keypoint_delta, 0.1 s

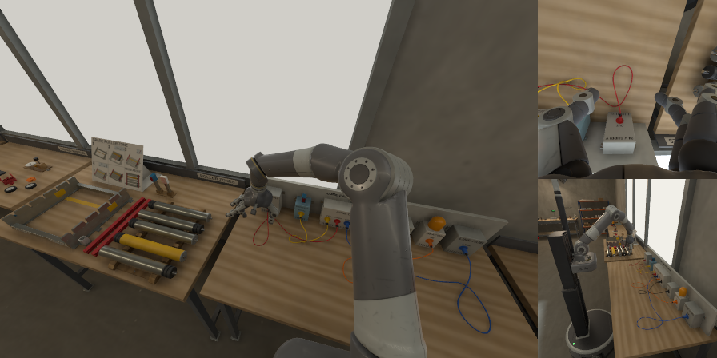R -50 686 569, -7 100 2, -97 -7 22, 96, tips 0 -61 176, 30 122 159, 0 58 178, -30 124 157. Base. Camera 898, 0 64 77, 100 0 0

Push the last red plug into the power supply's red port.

done
